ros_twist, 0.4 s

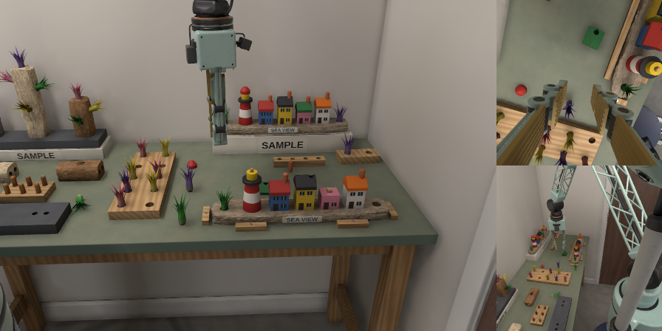R 685 80 169, 0 -1 -100, -60 -80 1, 42. Base. Camera 55 -567 544, 67 58 -46, 66 -76 -1

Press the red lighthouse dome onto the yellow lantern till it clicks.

twist: {linear: {x: 0.062, y: 0.235, z: -0.170}, angular: {x: 0.00, y: 0.01, z: -0.02}}
gripper: {position: 0.042}
cmd_vel: {linear: {x: 0.000, y: 0.000}, angular: {z: 0.000}}
